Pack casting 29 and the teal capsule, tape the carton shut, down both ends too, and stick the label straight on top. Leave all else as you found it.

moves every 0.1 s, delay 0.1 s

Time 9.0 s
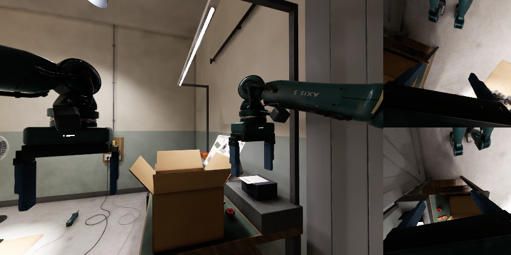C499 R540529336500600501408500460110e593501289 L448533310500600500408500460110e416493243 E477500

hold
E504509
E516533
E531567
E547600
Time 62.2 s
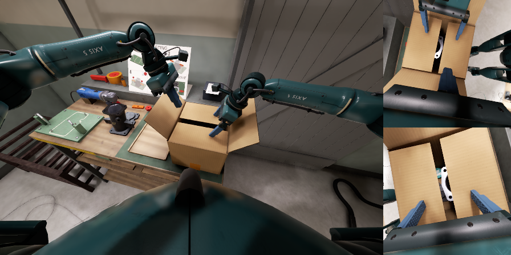C548 R523600344460591512527499596110e607546295 L486573344539591490474501404000e404531303 E499548

L455497522e485504492
L455500523499500501500e489501493
L456501522
L459508521
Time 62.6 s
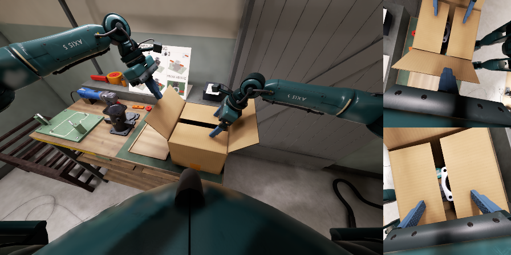C548 R523600344460591512527499596110e607546295 L469572353539591490473501404000e400532301 E499548

L464520518
L477535511
L494543503
L512540497
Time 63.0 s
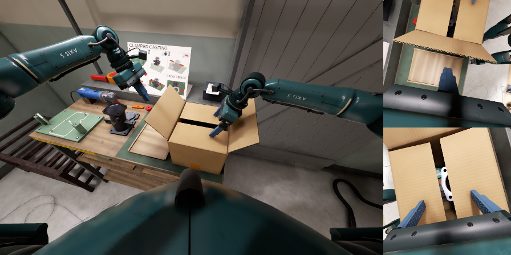C548 R523600344460591512527499596110e607546295 L457585359539591490473500404000e397539299 E499548

L526527494
L537506492
L544491489
L547487488
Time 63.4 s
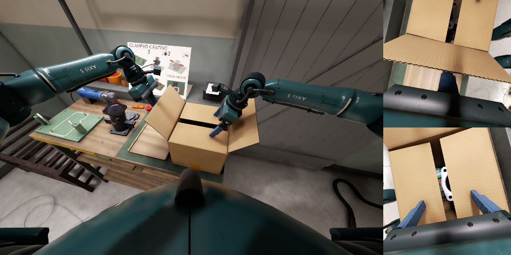C548 R523600344460591512527499596110e607546295 L471590355539592490473500404000e402541302 E499548

L548494488e520494512
L548505488e522498512
L546514488
L539521490500500499500
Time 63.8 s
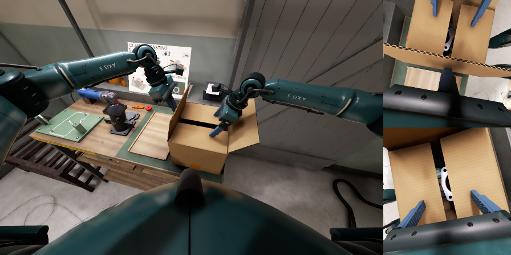C548 R523600344460591512527499596110e607546295 L488590351538592490474500404000e409539306 E499548

L531524492
L522524494
L515521496
L510514497
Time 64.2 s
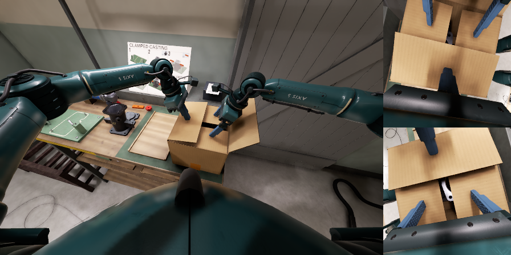C548 R523600344460591512527499596110e608546295 L499599348538592491474501403000e416544309 E499548

hold
hold
R503486500499500500460
R505469500499500500460
